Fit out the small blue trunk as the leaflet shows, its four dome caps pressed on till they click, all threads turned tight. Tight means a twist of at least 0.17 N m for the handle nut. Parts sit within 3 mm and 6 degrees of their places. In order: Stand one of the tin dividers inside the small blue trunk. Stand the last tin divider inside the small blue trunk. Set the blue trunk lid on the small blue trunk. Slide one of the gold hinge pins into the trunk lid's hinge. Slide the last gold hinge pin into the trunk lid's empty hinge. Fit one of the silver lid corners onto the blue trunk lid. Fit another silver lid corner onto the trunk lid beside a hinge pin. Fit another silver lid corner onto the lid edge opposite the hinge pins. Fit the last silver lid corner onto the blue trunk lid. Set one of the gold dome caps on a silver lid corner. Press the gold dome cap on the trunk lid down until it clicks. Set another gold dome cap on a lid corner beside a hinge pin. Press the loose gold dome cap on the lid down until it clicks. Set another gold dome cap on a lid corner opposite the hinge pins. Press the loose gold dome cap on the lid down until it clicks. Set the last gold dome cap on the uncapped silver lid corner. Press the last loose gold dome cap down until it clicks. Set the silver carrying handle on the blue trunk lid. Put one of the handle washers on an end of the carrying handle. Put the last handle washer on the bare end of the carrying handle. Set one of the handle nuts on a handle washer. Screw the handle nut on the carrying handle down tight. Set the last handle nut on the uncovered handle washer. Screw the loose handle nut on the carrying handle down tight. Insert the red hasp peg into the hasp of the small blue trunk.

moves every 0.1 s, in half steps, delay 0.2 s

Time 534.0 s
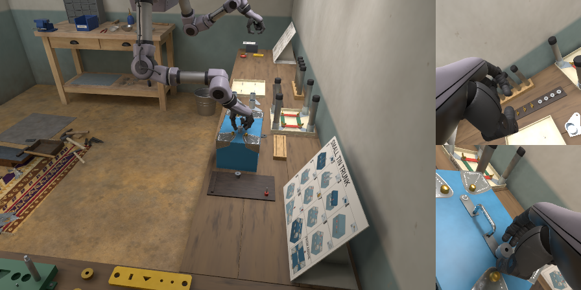C533 R522663538500600500595500531026t515525624i522567625m505567626r489540566l473537559e423602551 L553606713505600500400505506007t515469608i522438609m505457574r489460566l473462559e457599731

Rt500499500i500495500m500494500
Ri500495500m500494500
Rt501501500i500499500m500499500
R500502500500504500500t501508499i500497499m500497498r500500499l500500499
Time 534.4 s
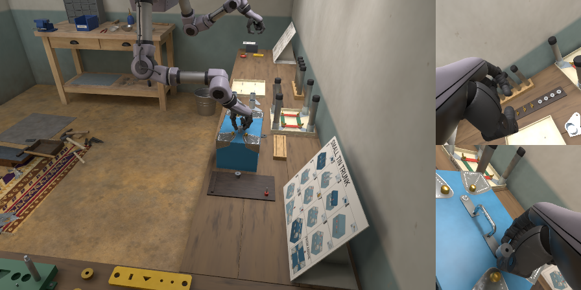C533 R522663538500600500595500531020t514526624i522562626m505560626r489540566l473537559e423602551 L553606713505600500400505506007t515469608i522438609m505457574r489460566l473462559e457599731

R498502500500522500500t501514497i500495498m500495497r500500497l500500498
R500500500500544500500t501516495i499492497m500493496l500500497
R500502502500572502500t502516495r500500497
R502500502500592502500i499492497m500493496r500500497l500500498
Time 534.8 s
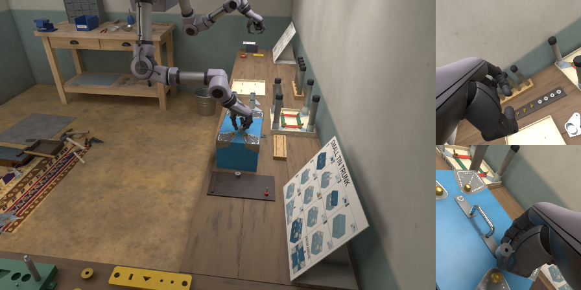C533 R522663538500600500599500514017t514528624i522561625m505559625r489540564l473537557e422604555 L553606713505600500400505506007t515469608i522438609m505457574r489460566l473462559e457599731

R502500502498602500500m500493497l500500498
R502500502496606501500t503516496r500500497l500500498
R502500502498606500500l500500498
R502500500498606500500r500501497l500501498
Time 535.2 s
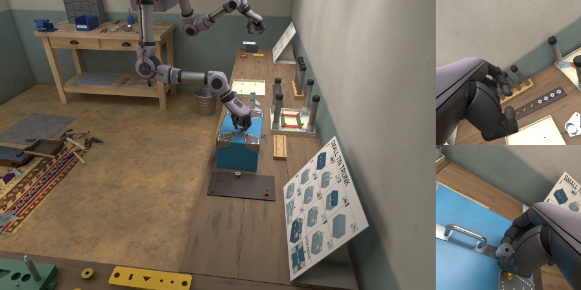C533 R522663537499600501584501445016t514529624i522561625m505559625r489540560l473537555e424608574 L553606713505600500400505506007t515469608i522438609m505457574r489460566l473462559e457599731

R502500500498606500500
R502500502498604500500
R502500500498604502500r500501498l500501498
R504500499498606502500
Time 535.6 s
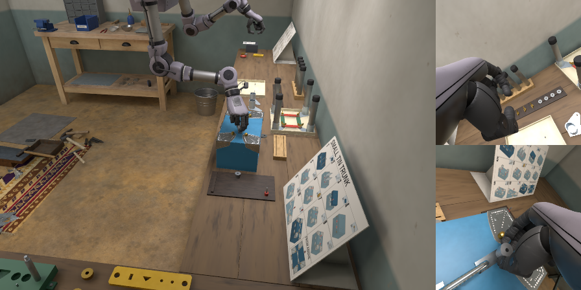C533 R522663537500600501521501402016t514529624i522561625m505559625r488541558l473538553e438608584 L553606713505600500400505506007t515469608i522438609m505457574r489460566l473462559e457599731

R504500499498606502500
R502500500498606502500
R502500500500604502500r500501500l500501500
R502498500500600502500
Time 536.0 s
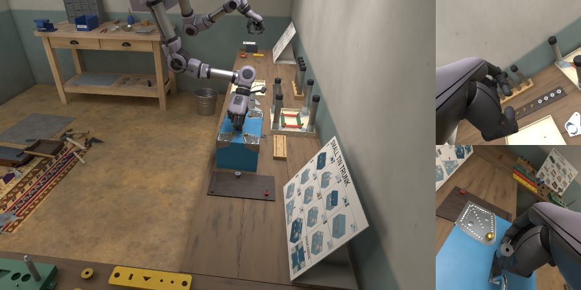C533 R521663537500600500445500417016t513529624i522561625m505559625r488542556l472539551e459603583 L553606713505600500400505506007t515469608i522438609m505457574r489460566l473462559e457599731

R502498498500582502500
R502498498500560502500
R502498498500534500500
hold
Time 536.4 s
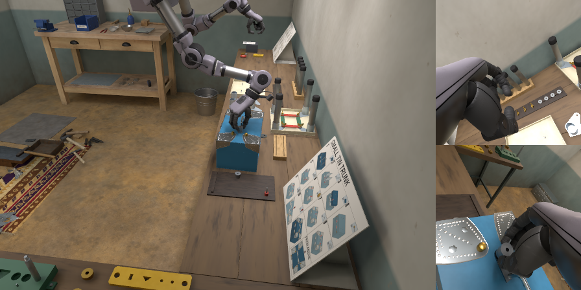C533 R521663537499600500407500463016t514529624i522561625m505559625r488543556l472540551e472596576 L553606713505600500400505506007t515469608i522438609m505457574r489460566l473462559e457599731

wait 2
Rt503512497i499493498m500494498
Rt501504499i500498499m500498499
Rt500499500i500501500m500501500
hold
R502498498t500499500i500501500m500501500
R502498498
